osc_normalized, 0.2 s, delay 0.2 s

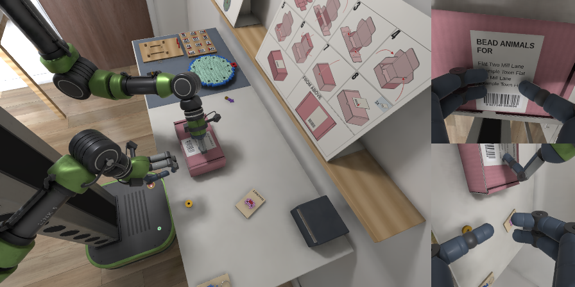R 323 -135 149, 78 3 -62, 62 2 79, 20, tips 0 -20 129, 12 18 130, -12 18 130. L 437 -19 69, 3 2 -100, 3 -100 -2, 36, tips 0 27 129, 12 -26 130, -12 -26 130. Base. Camera 346 -415 723, 20 49 -85, 95 -32 3

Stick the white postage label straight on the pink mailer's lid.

[0.000, 0.000, 0.000, 0.000, 0.000, 0.000, 0.67, 0.000, 0.000, 0.000, 0.000, 0.000, 0.000, 0.000, 0.000, 0.000, -0.077, -0.004, -0.033, 0.000, 0.000, 0.000, 0.42, 0.000, 0.000, 0.000, 0.000, 0.000, 0.000, 0.000, 0.000, 0.000, 0.000, 0.000, 0.000]
